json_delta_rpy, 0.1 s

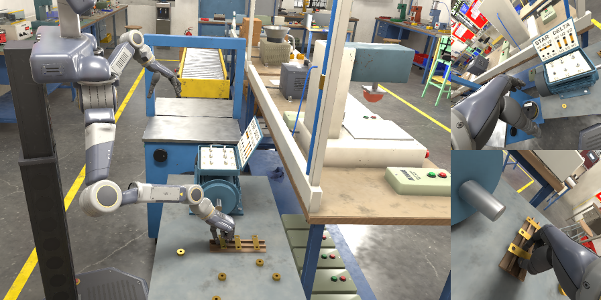R 451 -346 768, 3 0 -100, 97 -25 3, 8, tips 15 30 124, 16 61 126, 7 44 69, -10 41 62, -21 40 56. L 351 88 1182, 0 0 -100, -100 0 0, 96, tips 15 12 123, 21 -106 124, 4 -106 125, -13 -107 122, -28 -104 102. Base. Camera 10 -1350 1631, 36 83 -42, 93 -37 5

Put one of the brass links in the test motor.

{"right": {"position": {"x": -0.1, "y": 0.0, "z": 3.6}, "grip": 0.00}}
